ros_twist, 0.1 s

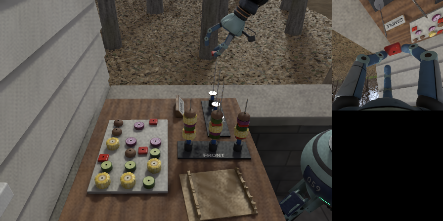R 164 -524 277, 45 -26 -85, 89 23 40, 43, tips 0 -9 146, 36 21 147, -33 19 147. Base. Camera 724 313 656, -31 -76 -57, -92 38 -1

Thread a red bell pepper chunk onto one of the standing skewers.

twist: {linear: {x: -0.028, y: -0.007, z: -0.027}, angular: {x: 0.02, y: 0.03, z: 0.08}}
gripper: {position: 0.041}
thumb: {thumb_x: 0.000, thumb_y: 0.000, thumb_z: 0.000}
index: {index_x: 0.000, index_y: 0.000, index_z: 0.000}
middle: {middle_x: 0.000, middle_y: 0.000, middle_z: 0.000}
cmd_vel: {linear: {x: 0.000, y: 0.000}, angular: {z: 0.00}}
